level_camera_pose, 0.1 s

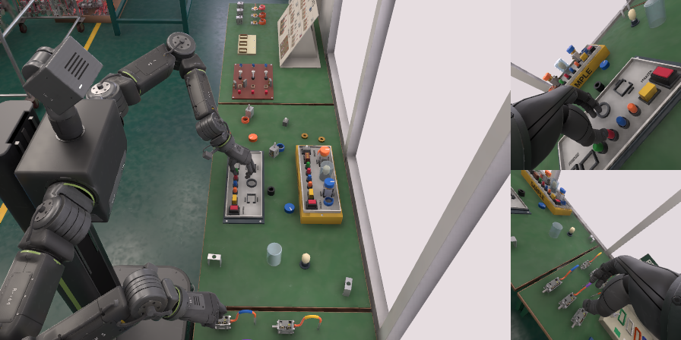R -104 900 396, 0 100 0, 97 0 24, 28, tips 12 19 104, 20 59 106, 5 60 105, -8 34 55, -18 33 50. L -40 1044 946, -1 100 0, -98 -1 18, 27, tips 12 -20 104, 20 -60 105, 6 -59 105, -8 -34 55, -18 -33 50. Base. Camera 1090, 0 74 68, 100 -1 0
R474725349500600500597500524028t500500500i500500500m500500500r500500500l500500500 L490761487499600500402499518027t500500500i500500500m500500500r500500500l500500500 B500500500

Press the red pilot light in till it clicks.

R475725349500600500597500524029 L492756489499600500402499519031t504504502m500499500
